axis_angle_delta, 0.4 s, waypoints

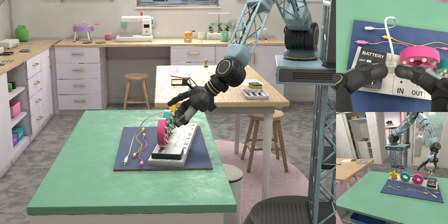R 548 640 960, 73 -5 -68, 13 -97 20, 10, tips 0 -19 159, 30 103 172, 0 14 161, -30 103 172. Camera 237 2385 1445, 18 -95 -25, -98 -19 -1

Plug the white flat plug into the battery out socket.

position: -1.2 3.3 -4.2; rotation: 0.72 -0.61 -0.34 14.4; gripper: 0.0; thumb: 0.0 1.8 -1.2; index: 0.0 -0.2 0.1; middle: 0.0 -2.8 -1.9; ring: 0.0 -0.2 0.1
